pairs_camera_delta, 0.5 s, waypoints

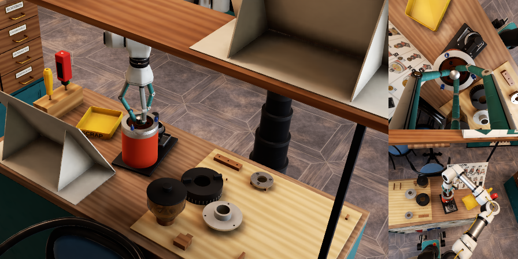R -177 -32 1711, -6 81 58, 97 18 -16, 20, tips 0 -14 198, 21 1 199, -6 13 197. Base. Camera 1991, 6 -81 -58

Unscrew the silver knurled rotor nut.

position x=+2 y=-4 z=+3 rotation rx=+5.1 ry=-58.9 rz=-41.9 grip=-16 thumb thumb_x=+0 thumb_y=+12 thumb_z=-4 index index_x=-25 index_y=-6 index_z=-8 middle middle_x=+10 middle_y=-9 middle_z=-5 | base forward=+0 left=+0 turn_left=+0.0
